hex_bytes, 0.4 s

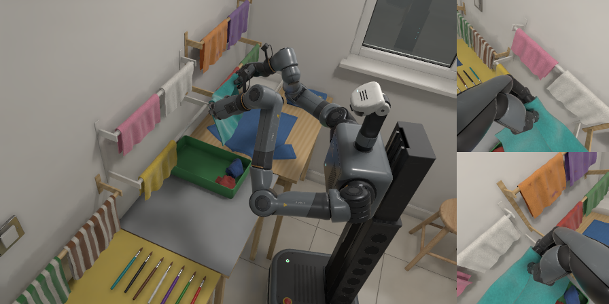R 86 831 1297, -74 54 -39, -24 33 91, 0, tips 17 45 120, 24 58 124, 6 58 124, -13 54 121. L 15 826 1134, -21 53 82, 84 -33 43, 0, tips 17 -44 120, 24 -57 124, 6 -56 124, -13 -52 121. Base. Camera 1346, 5 68 73, 100 -7 0

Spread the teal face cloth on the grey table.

8136EE8F88197BD846FFF8008008008008008008008008008008008007AA6EC7137F17AF7BAFFF800800800800800800800800800800800800800800800
